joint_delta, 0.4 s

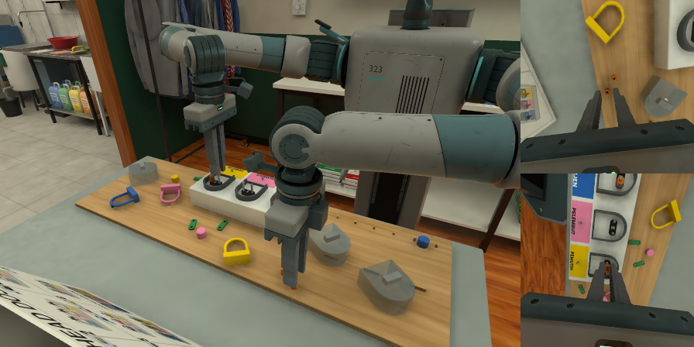R joints 106 55 -97 120 -80 91 -33, 513 -287 969, 0 0 -100, 99 12 0, 11. L joints 94 14 -93 86 -86 88 -12, 634 2 902, 0 0 -100, -99 -12 0, 26. Torso joints 634. Camera 971 186 1327, -69 -52 -50, -59 81 -3

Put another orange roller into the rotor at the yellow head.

R489502496505488491502489
